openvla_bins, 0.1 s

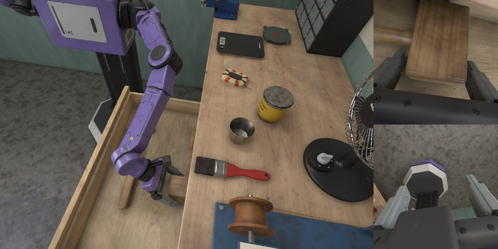R -680 -172 638, -5 59 81, -99 -15 5, 94. L -38 221 736, 66 56 51, -15 76 -64, 94. Camera 1476, 5 -59 -81

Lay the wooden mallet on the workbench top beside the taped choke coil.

128 128 128 128 128 128 255 128 128 128 128 128 128 146
